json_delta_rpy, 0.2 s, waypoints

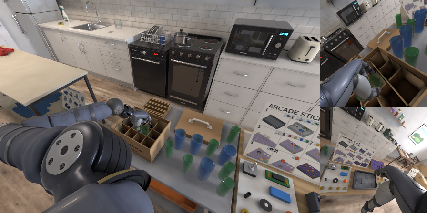R 451 -217 1270, 0 0 -100, 100 0 0, 96, tips 15 -12 123, 21 106 124, 4 106 125, -13 107 122, -28 104 102. L 298 483 912, 2 -15 -99, -99 -14 0, 28, tips 14 -18 124, 15 -76 125, 7 -45 63, -10 -42 56, -22 -42 51. Base. Head 54 42. Camera 99 68 1476, 43 60 -67, 81 -58 0

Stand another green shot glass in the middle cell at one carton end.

{"right": {"position": {"x": 0.1, "y": -0.1, "z": 0.0}}, "left": {"position": {"x": 0.7, "y": -0.9, "z": 26.5}, "thumb": {"thumb_x": 0.1, "thumb_y": 0.1, "thumb_z": 0.0}, "index": {"index_x": 0.0, "index_y": 0.6, "index_z": -0.1}, "middle": {"middle_x": 0.0, "middle_y": 0.0, "middle_z": -0.1}, "ring": {"ring_x": -0.2, "ring_y": -0.2, "ring_z": -0.3}, "little": {"little_x": 0.6, "little_y": 0.5, "little_z": 0.3}}, "head": {"pan": -0.1, "tilt": 0.0}}
